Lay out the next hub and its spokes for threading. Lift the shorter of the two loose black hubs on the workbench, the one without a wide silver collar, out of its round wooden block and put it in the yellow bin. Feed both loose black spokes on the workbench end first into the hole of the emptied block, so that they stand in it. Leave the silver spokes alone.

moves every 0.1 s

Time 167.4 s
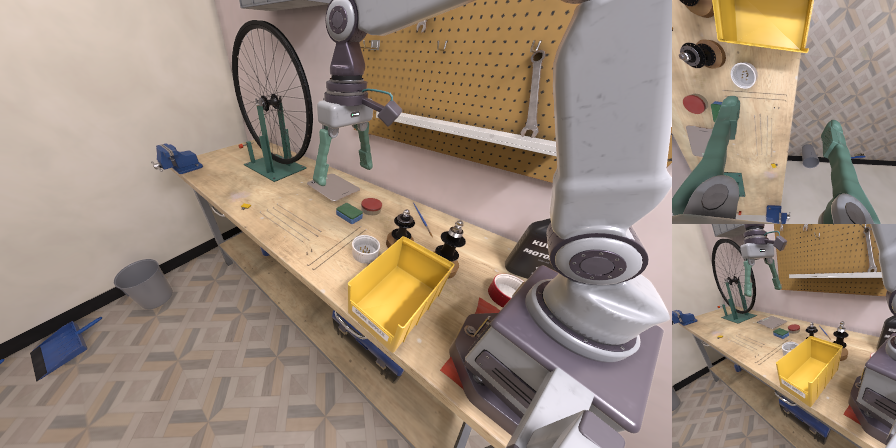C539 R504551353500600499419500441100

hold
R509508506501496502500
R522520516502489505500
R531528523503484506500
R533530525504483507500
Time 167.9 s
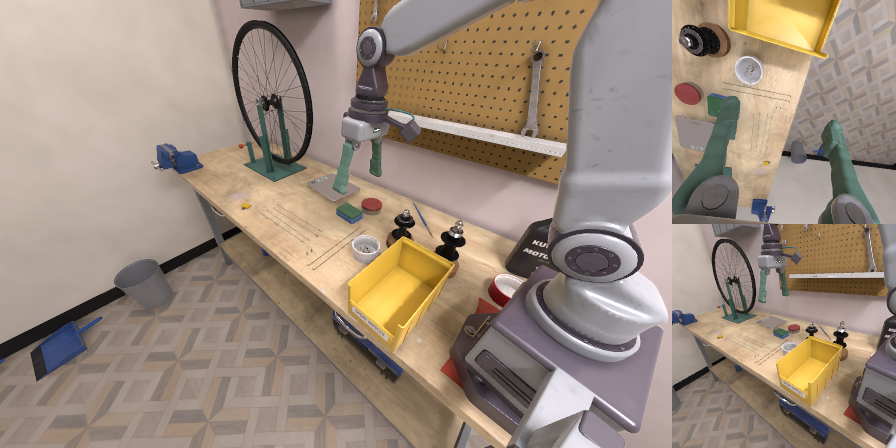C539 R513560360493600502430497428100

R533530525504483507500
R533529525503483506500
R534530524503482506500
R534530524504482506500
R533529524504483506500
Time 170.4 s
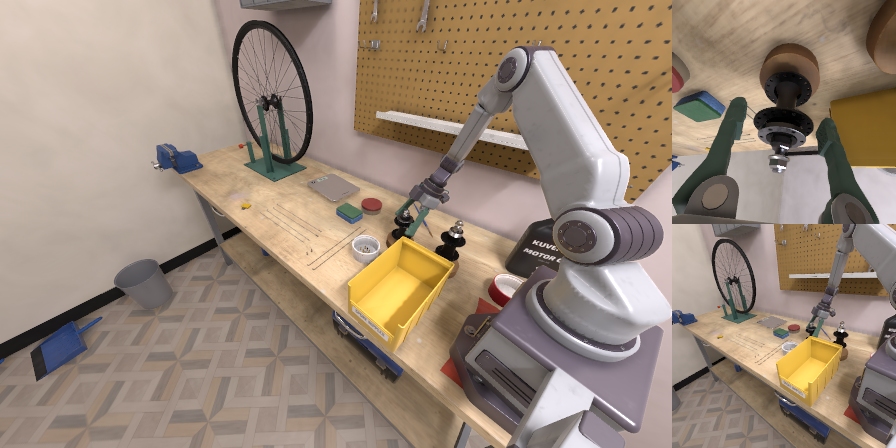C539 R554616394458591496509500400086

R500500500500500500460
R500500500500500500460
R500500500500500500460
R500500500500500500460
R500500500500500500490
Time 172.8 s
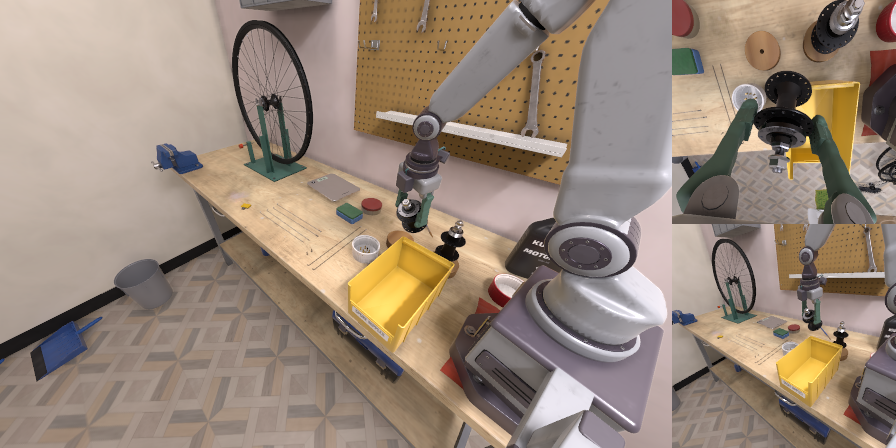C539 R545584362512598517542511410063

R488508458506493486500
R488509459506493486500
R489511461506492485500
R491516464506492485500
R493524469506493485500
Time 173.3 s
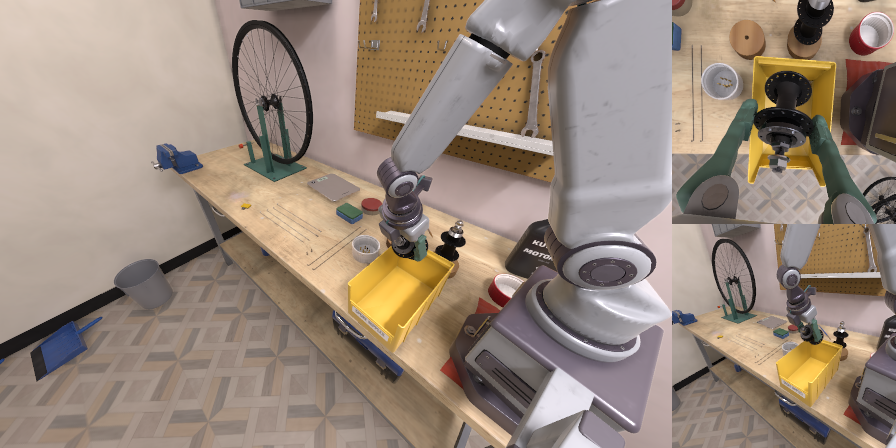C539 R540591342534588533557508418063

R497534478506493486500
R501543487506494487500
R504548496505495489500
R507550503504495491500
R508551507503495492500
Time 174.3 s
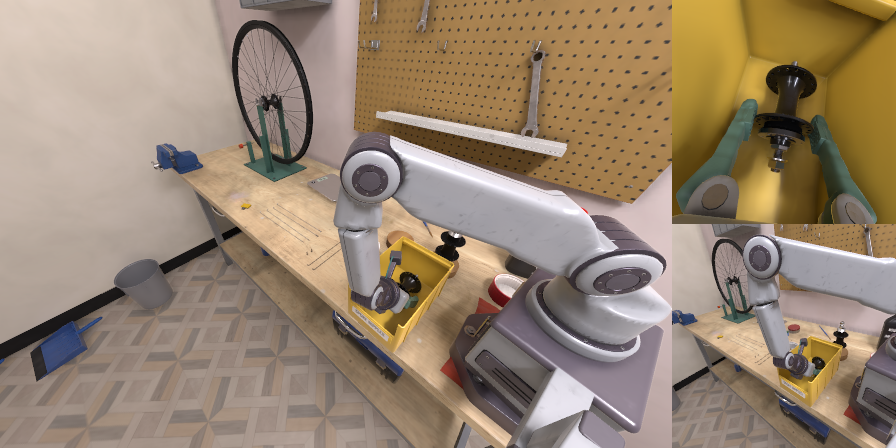C539 R543630340551570550569500428063

R500509500
hold
hold
R500500500500500500500
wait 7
R500500500500500500519
hold
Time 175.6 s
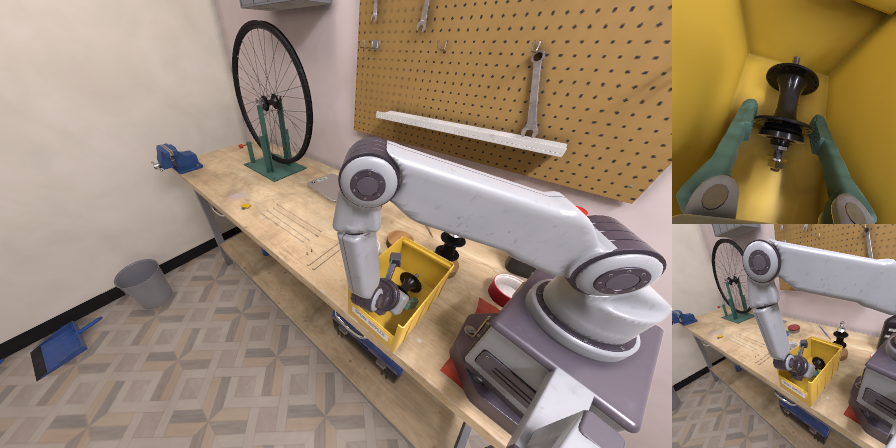C539 R543631340551570550569500428063

hold
hold
hold
hold
hold
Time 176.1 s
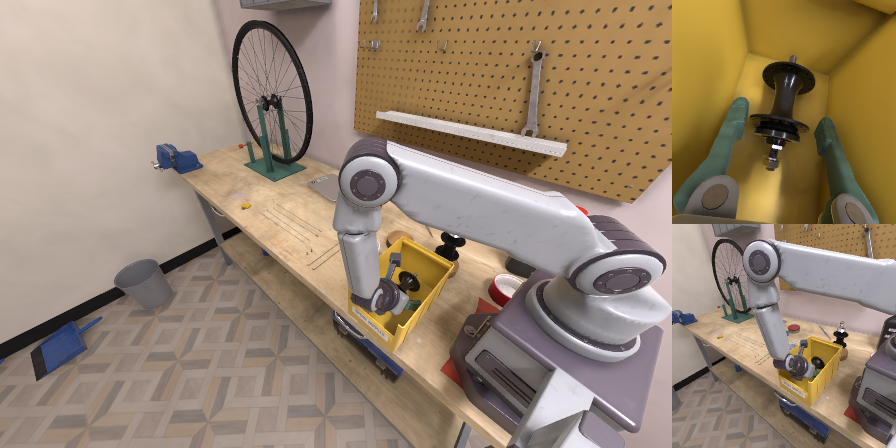C539 R543631340551570550569500428082

R498480498500505504500
R495459496500511508500
R494448495501514509500
R495446495501514508500
R495447496501514508500
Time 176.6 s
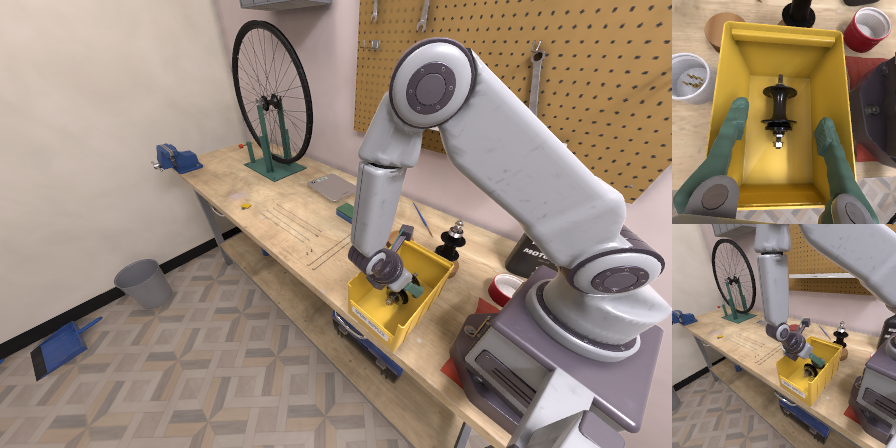C539 R540608338550577540553510416082

R495451501502515508460
R494464512502516509460
R493480525502516509460
R493496538502516509460
R492507546502516509468
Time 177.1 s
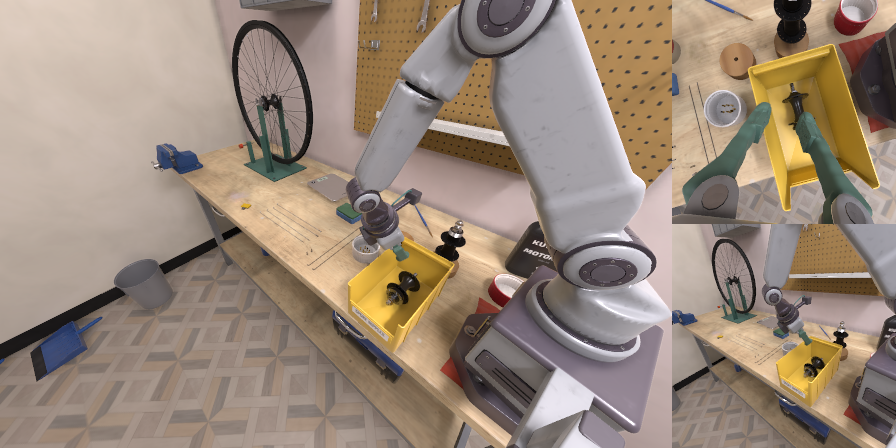C539 R537596347547583530527518406033

R491513551502516510500
R490516552502516510500
R491516552502516510500
R491516552502516510500
R491516552502515510500
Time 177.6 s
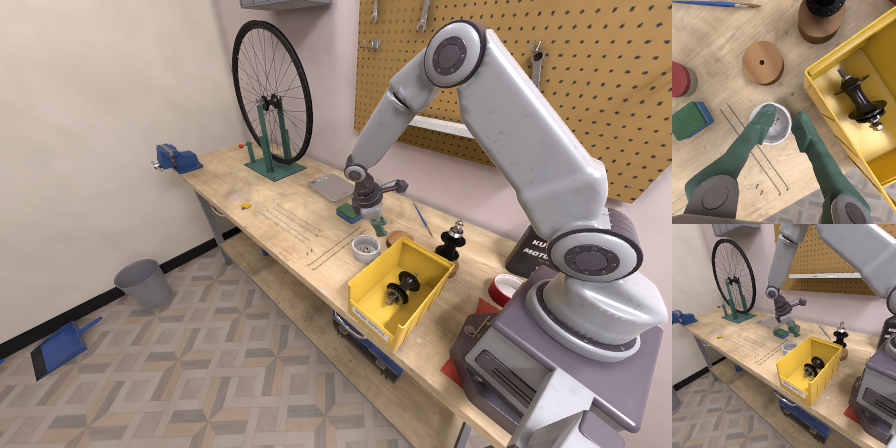C539 R533604374539590518494522403022

R492517552503515510500
R493517552503516510500
R493518551502516511500
R494520550502516511500
R496522550503516510500
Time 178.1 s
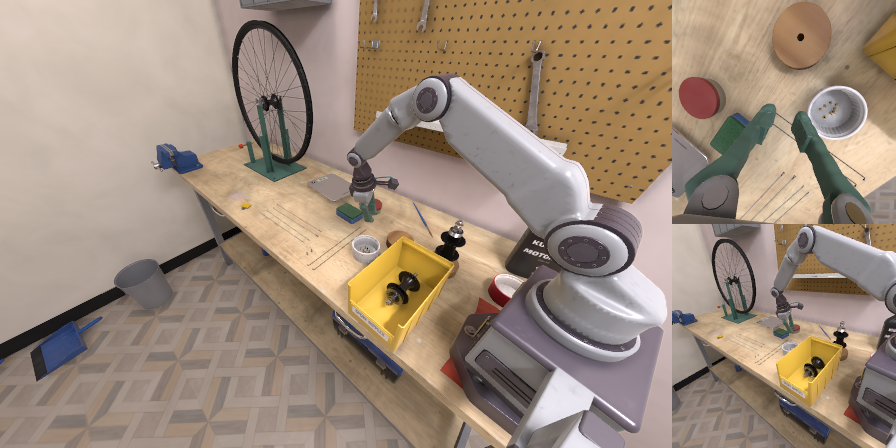C539 R529614404524596511458521411022

R500524548503516510500
R504527546502515510500
R508529543502515510500
R510530538502514509500
R507521525502510507500
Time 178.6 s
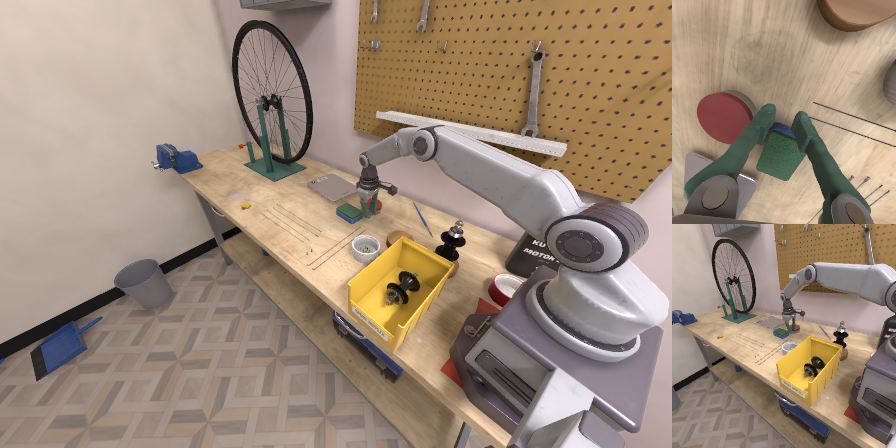C539 R533629426511599509433514427022

R502509510
hold
hold
hold
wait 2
R499500500
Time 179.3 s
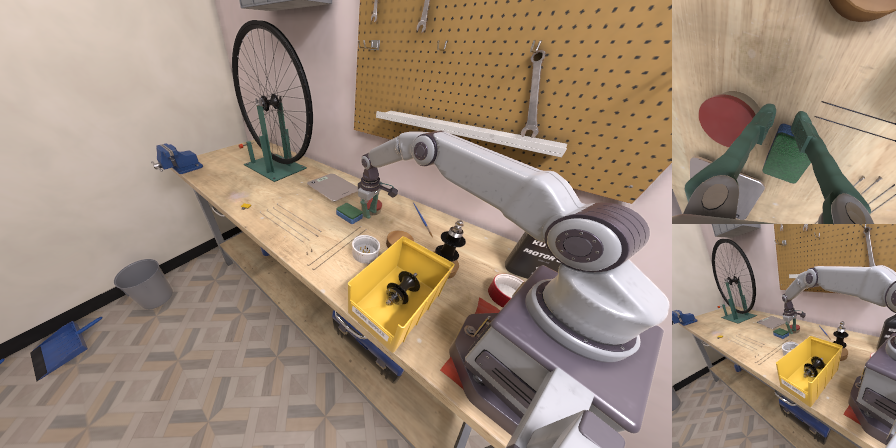C539 R533630427509599510432514428022

hold
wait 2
R496513497
R493524494
R495524495
R498515498
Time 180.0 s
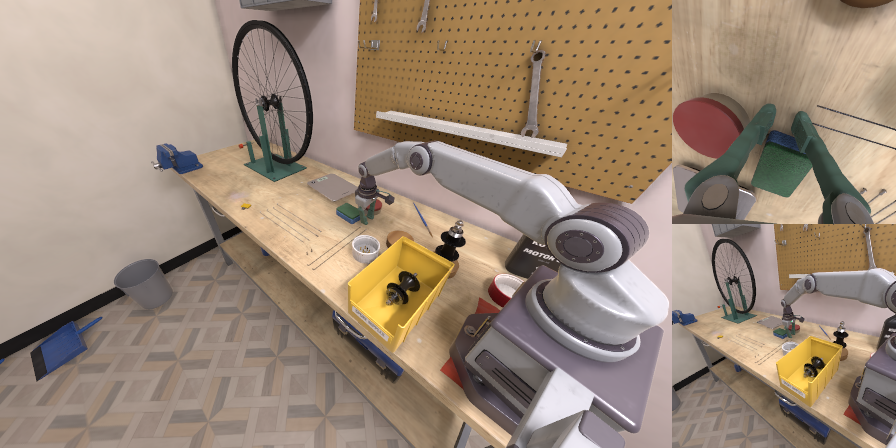C539 R531637426509599510432514428022

R496507496
R493504492
R489504489500501500500
R488504487
R488504486
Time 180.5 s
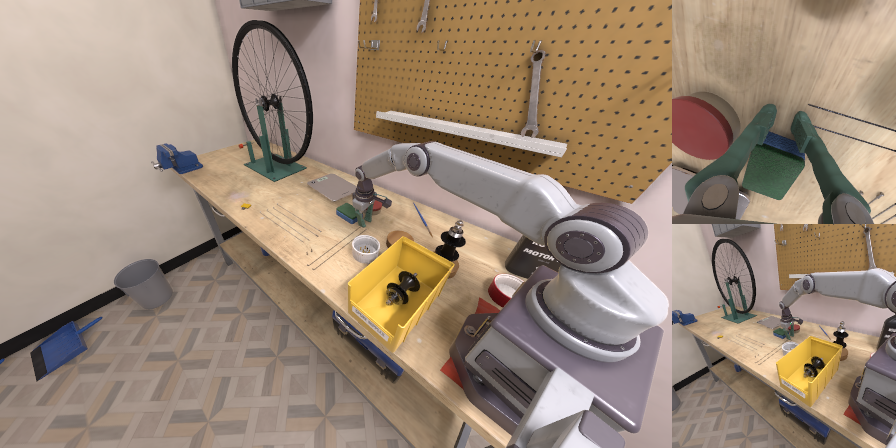C539 R527638423510599511431515429021

R490505487
R490504488
R490504487
R490504487
R490505487
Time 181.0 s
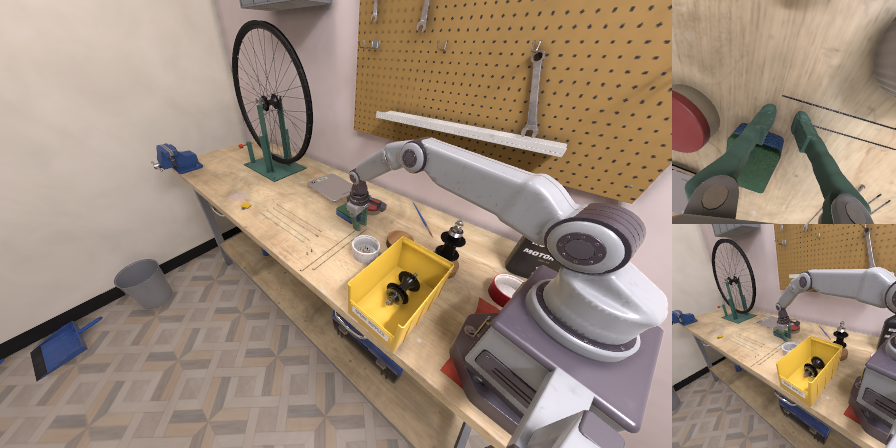C539 R522638418509599511431514429021

R491505488
R491505487
R490505487
R490505487
R491505487
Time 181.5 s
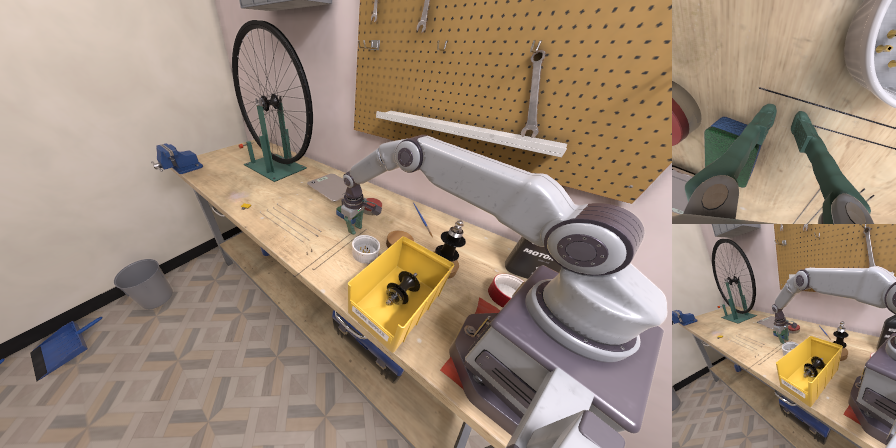C539 R518638413509599511431514429021

R491505487
R491505487
R492503488
R497495494
R504487501
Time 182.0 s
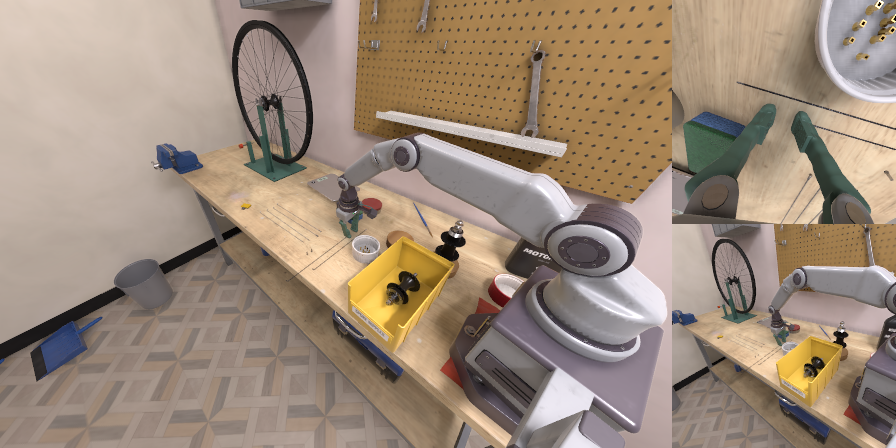C539 R514637408510599510431514429022

R517485512
R529490519
R534493523
R534493522
R534493522
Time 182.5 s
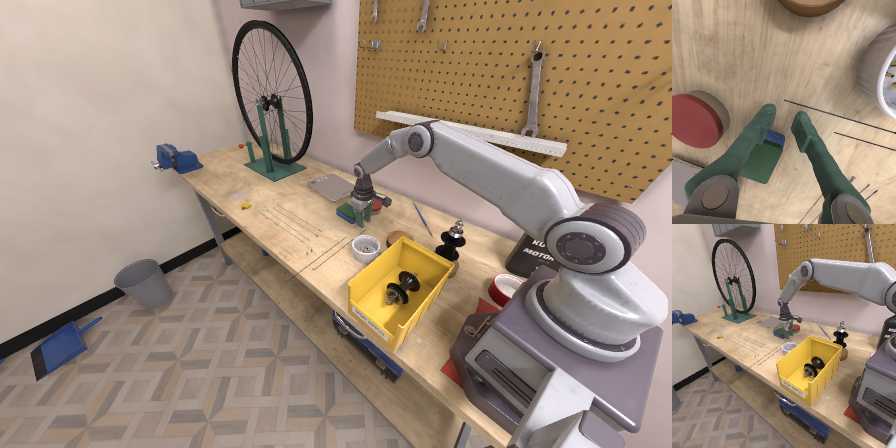C539 R526632416510599510431514429022

R532494520
R520496513
hold
hold
hold
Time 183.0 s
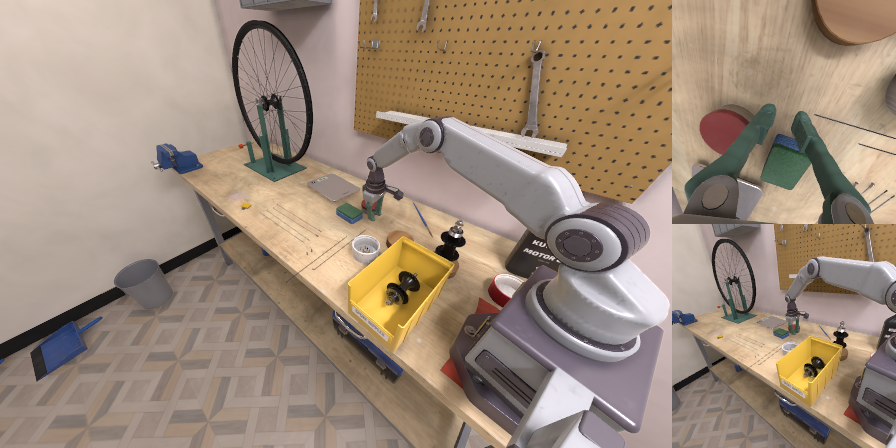C539 R537630423509599510431514429022

hold
hold
hold
hold
hold
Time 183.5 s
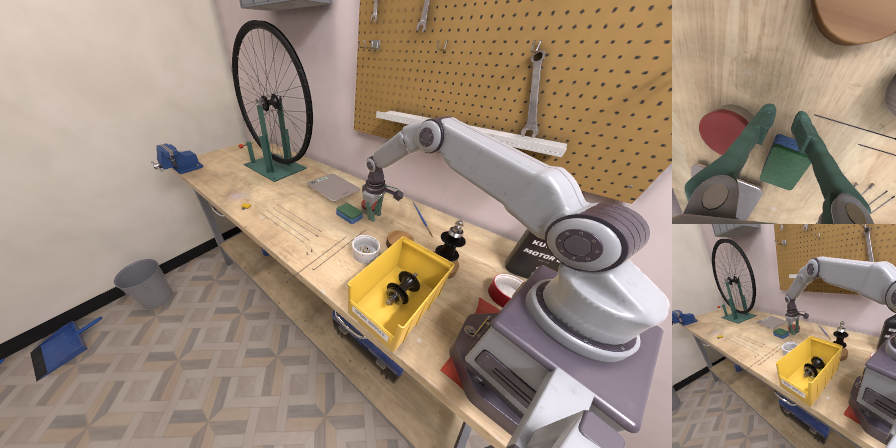C539 R536630423510599510431514429022

R498513497
R495524494
R496523495
R498515498
R496507496
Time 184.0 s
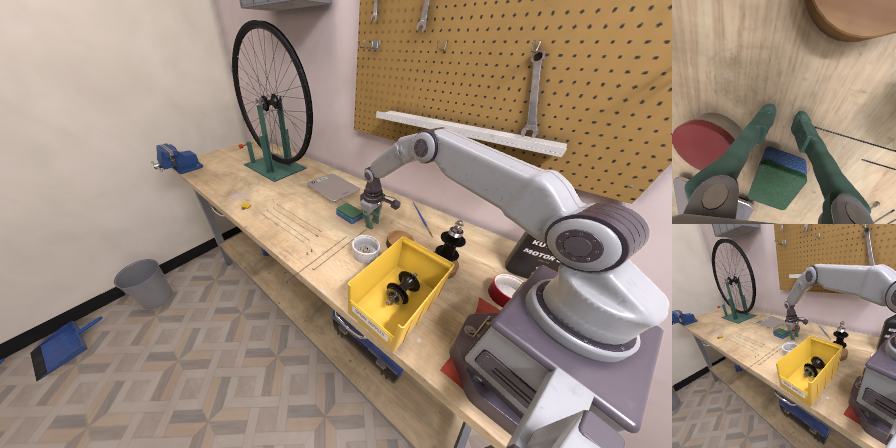C539 R535638421510599510431514429021

R492504493
R489504489
R488504487
R487504486
R489505487
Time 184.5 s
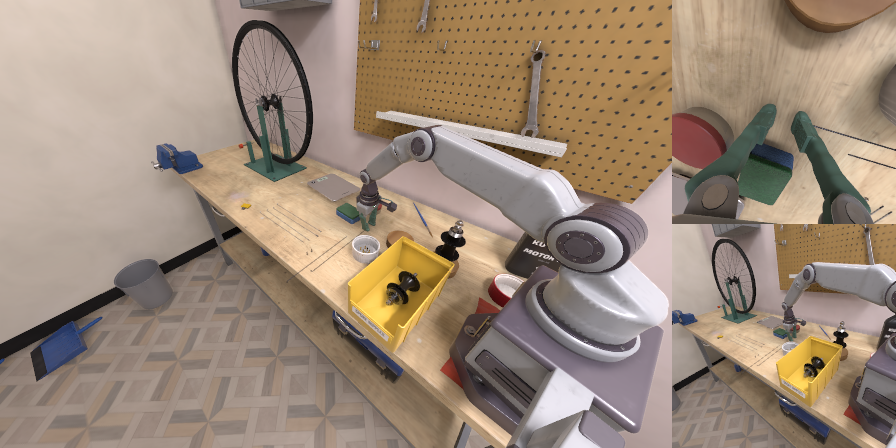C539 R531638418510599511431514429021

R490505487
R490505487
R490505487
R490505487
R490505486
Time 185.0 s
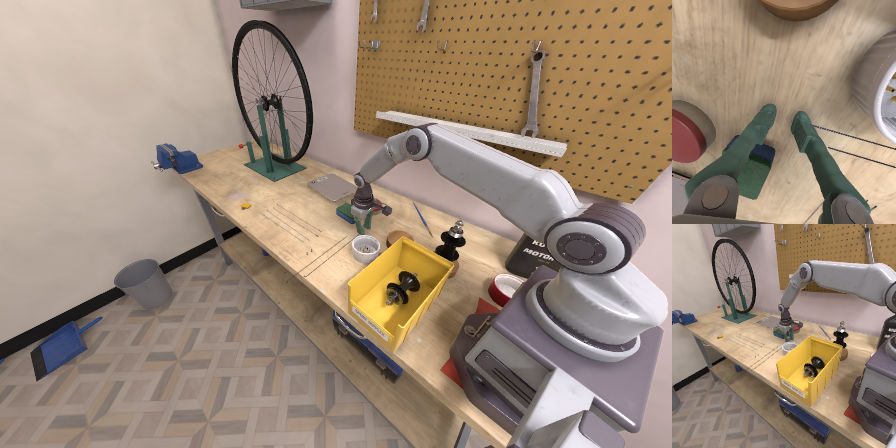C539 R526638413509599511431514429021

R490505486
R491505487
R491505487
R490505487
R490505487
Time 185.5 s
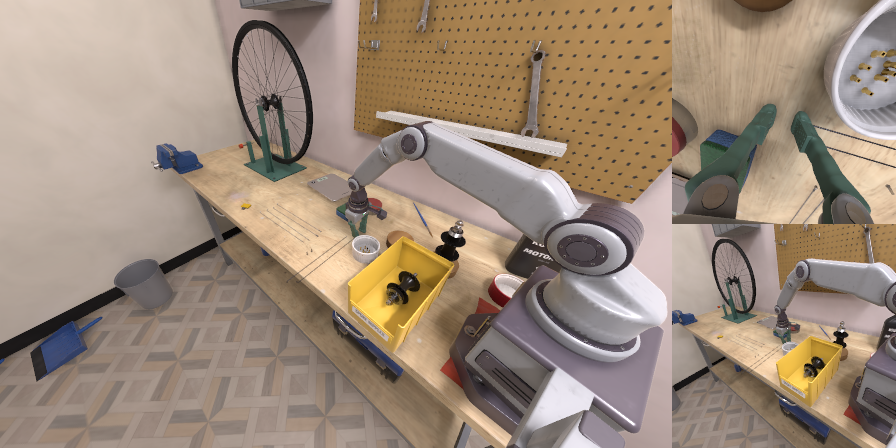C539 R521638407509599511431514429021

R490504487
R490505487
R491505487
R490504487
R490505487
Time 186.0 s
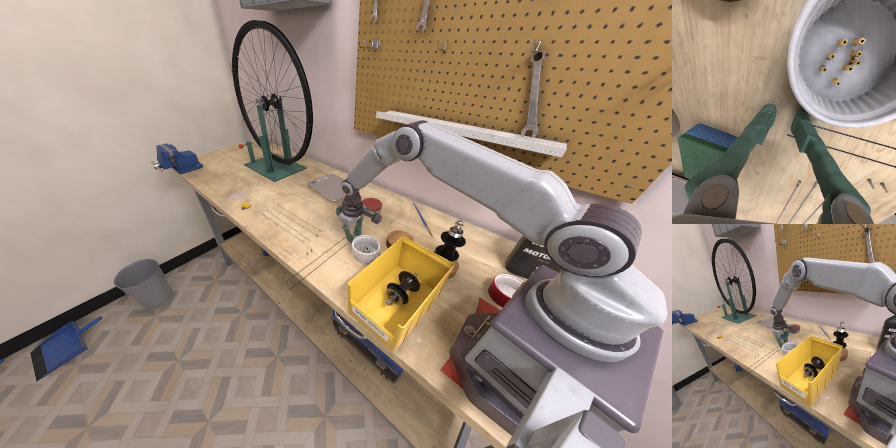C539 R516638402509599511431514429021

R491505487
R491505487
R491505487
hold
hold
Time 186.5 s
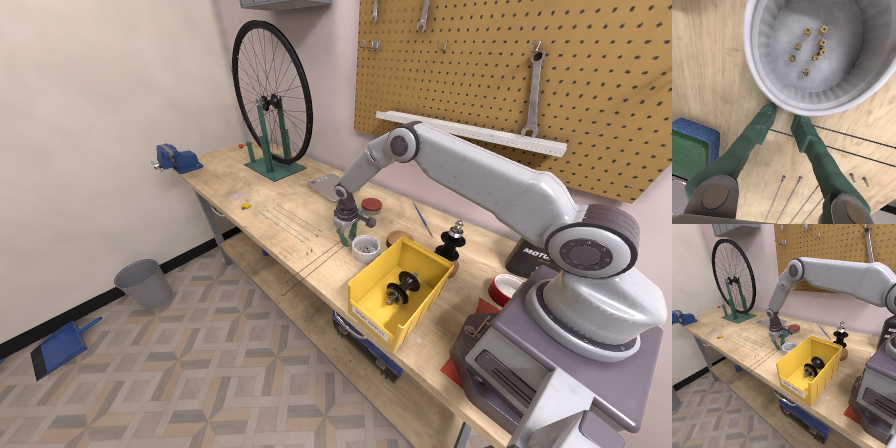C539 R511638398509599511431514429021

R500504497
hold
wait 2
R503494500500502500500
R503484501501505501500
R493483496503511502500
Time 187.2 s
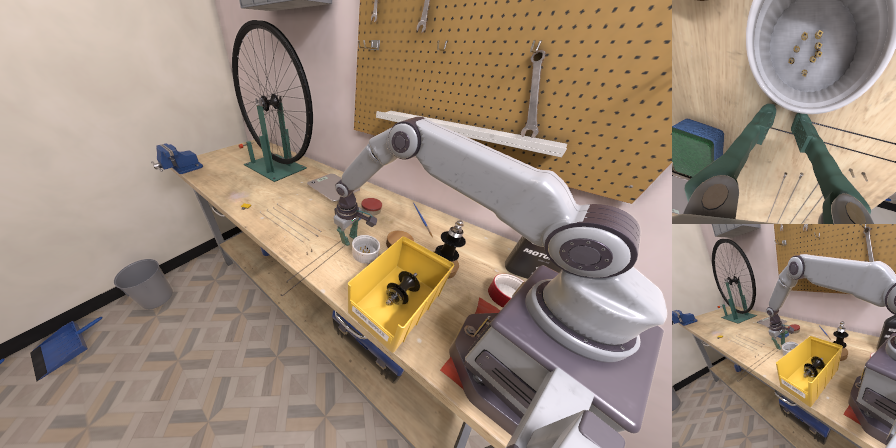C539 R512635397509599511429514431022

R482489487504516503500
R476493482505518503500
R475493482505518503500
R475493482504518504500
R475493482504518504500
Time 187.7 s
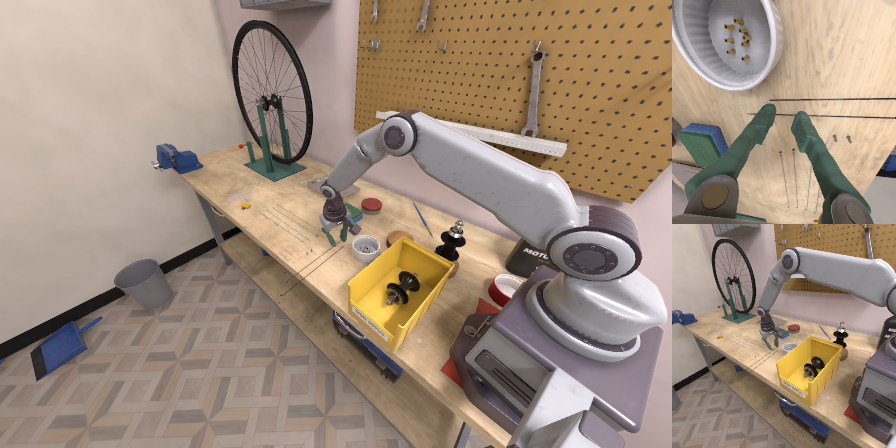C539 R500630389508598517410514458022

R475494481505517504500
R476495481505518503500
R477496481504518503500
R478496480504518504500
R479498479505518504500
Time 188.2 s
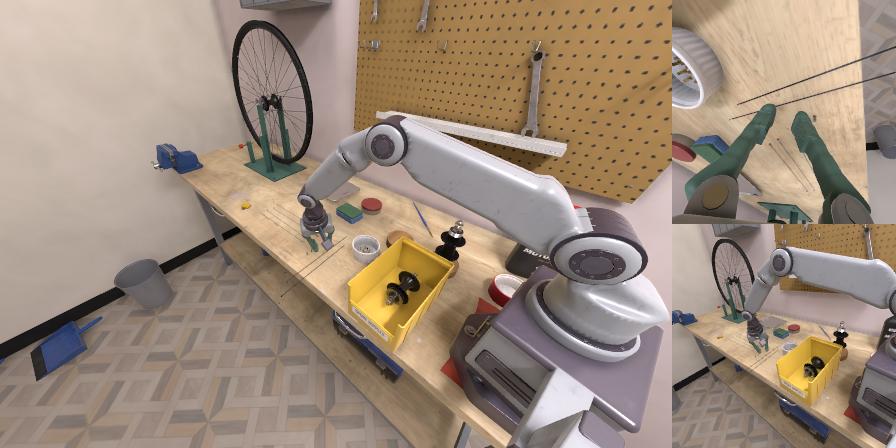C539 R489628380509597522402512487022

R479499479505518504500
R480501478505518504500
R481501478505518504500
R483503477504518503500
R484504475504518503500
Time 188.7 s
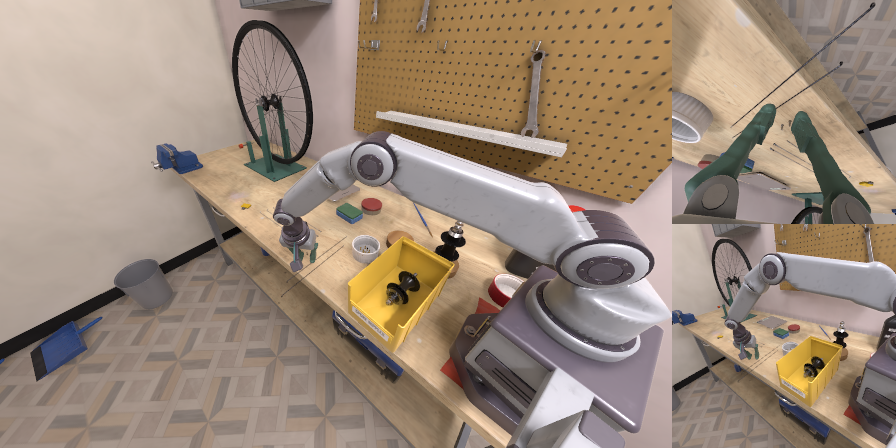C539 R477628367511595529403504524022

R484506474505518504500
R485507474505518504500
R486508474504518504500
R486508474504518504500
R486508474505518504500
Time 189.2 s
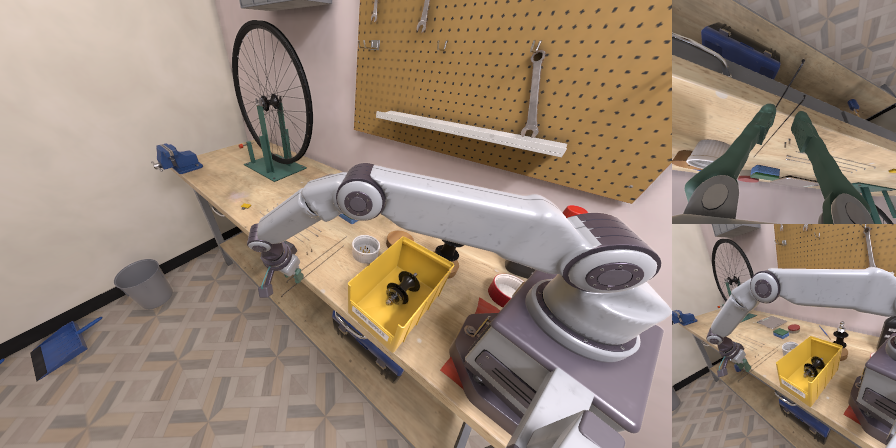C539 R469631353515593533416495555022

R487508475505516503500
R492505484503510502500
hold
hold
R499500500499500500500
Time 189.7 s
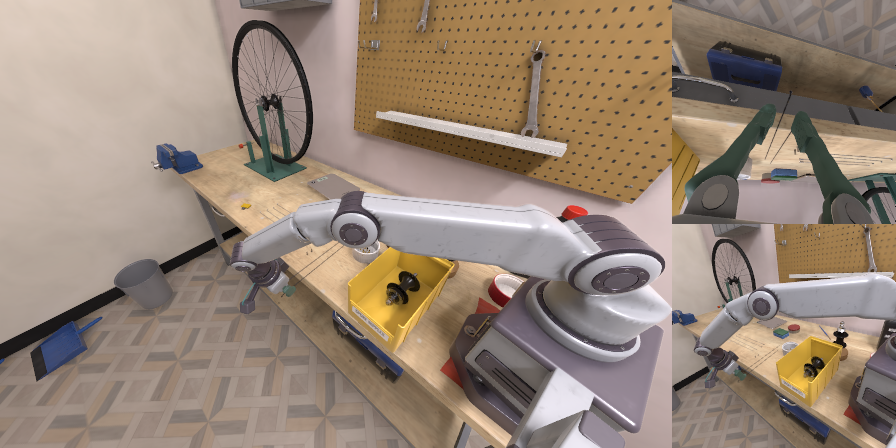C539 R466633347518592535426489567022

hold
hold
hold
hold
R499511502
R498520503
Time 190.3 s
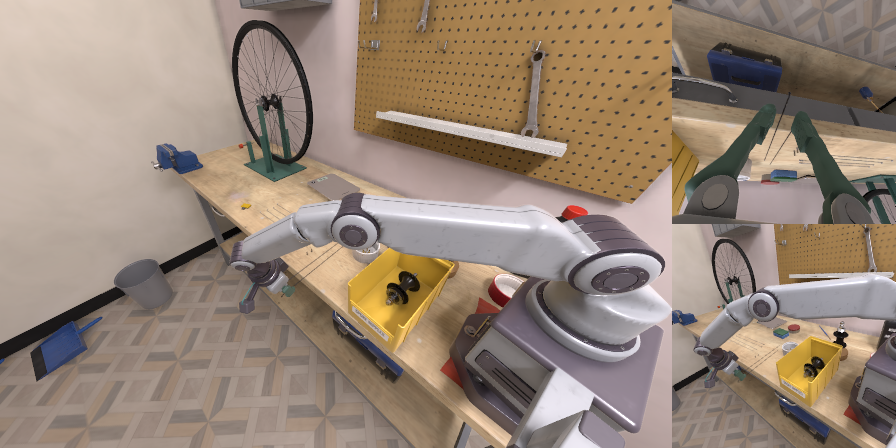C539 R465635347518592534426490567022

R499518502
R499510501
R499504500
hold
hold
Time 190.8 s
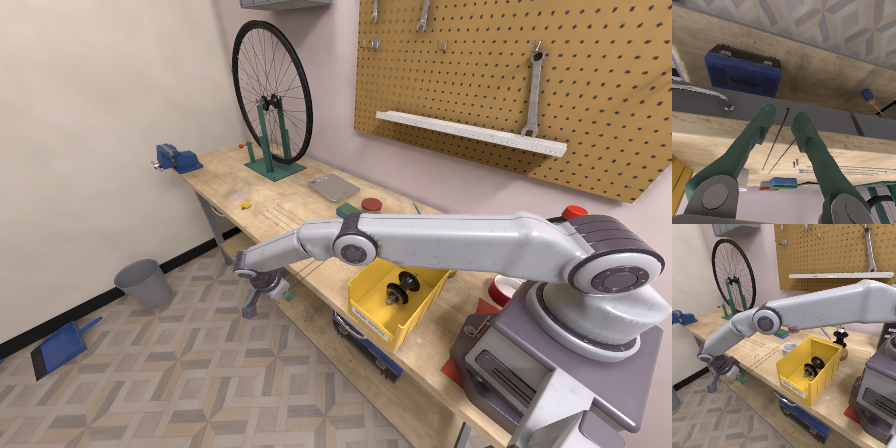C539 R465640347518592534426490567022

R500500500500500500478
hold
hold
hold
hold
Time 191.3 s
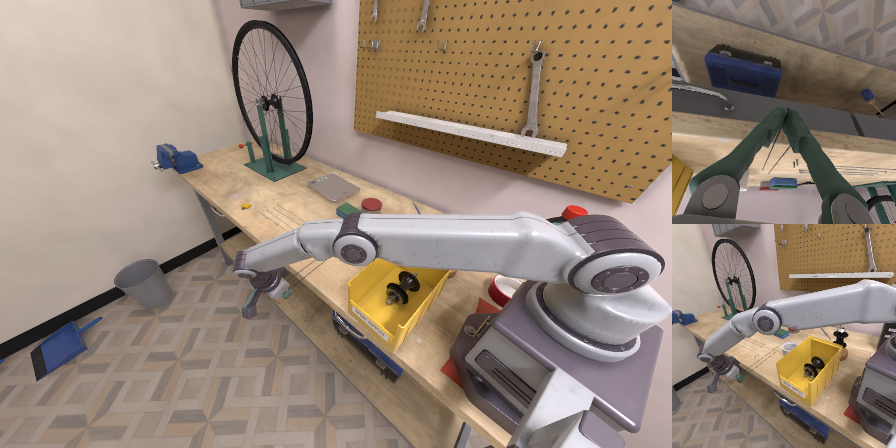C539 R465640347518592534426490567000

hold
hold
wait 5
R501481502499501502500
R501463503498502504500
R501453505496504507500
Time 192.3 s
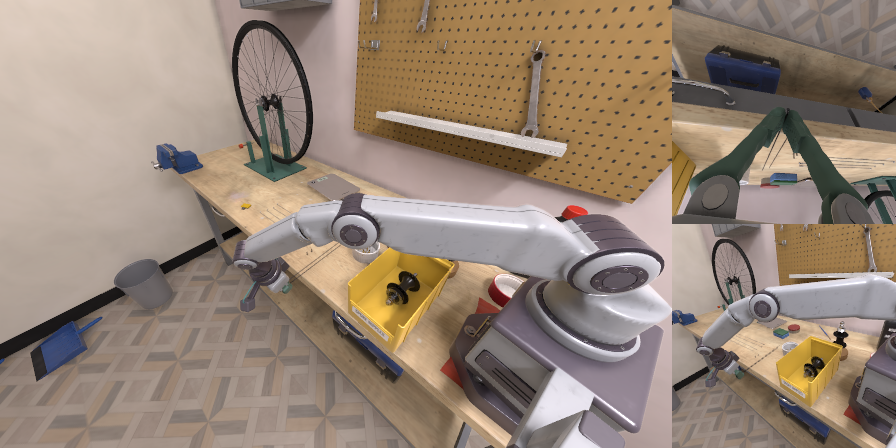C539 R465635348516593533427489568000

R503450509493505511500
R503448511491506514500
R504447513491507515500
R506449513491507515500
R509450515491507515500
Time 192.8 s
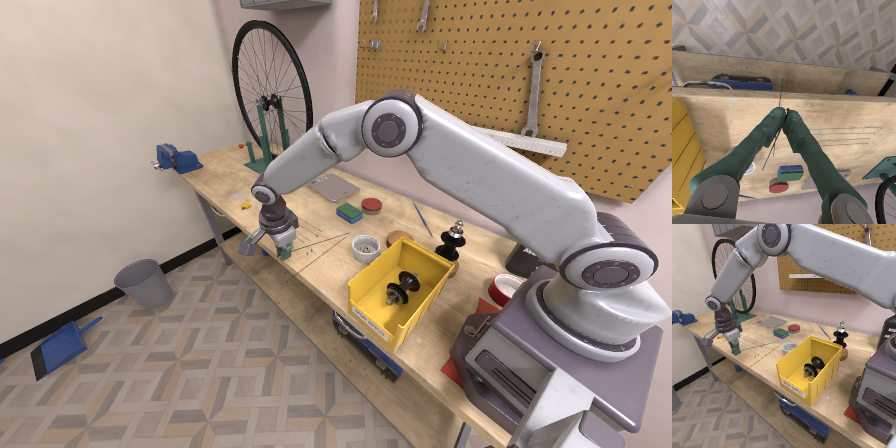C539 R467605354494598518440482578000

R513454517491507515500
R519458519491507515500
R525463522491507514500
R530467524491507514500
R535471526491507515500
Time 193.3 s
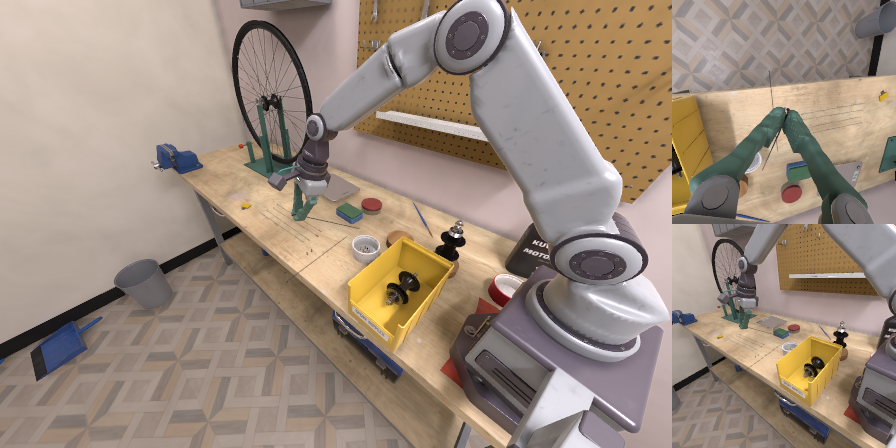C539 R478583364468595504456481588000

R539476527492506514500
R542480527492506513500
R543482527492506513500
R544484527492505513500
R544485526492505512500
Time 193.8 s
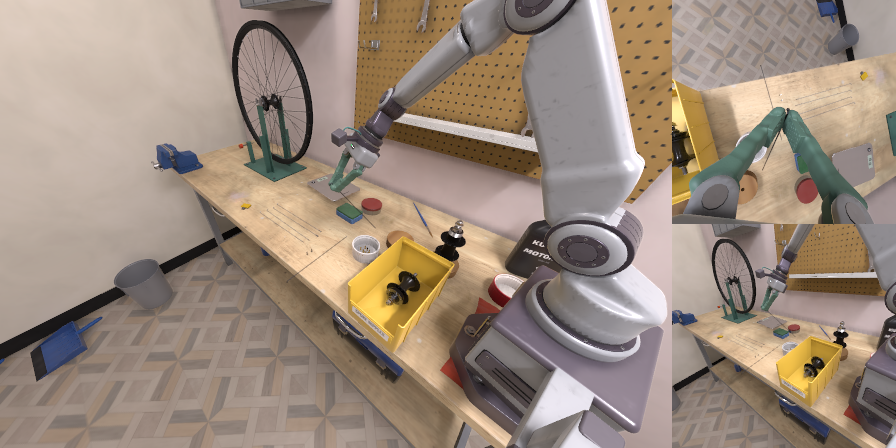C539 R498573377446584497470484594000

R545486525492506512500
R547487524493506513500
R549490520493506513500
R551493514492506513500
R552497507492505513500
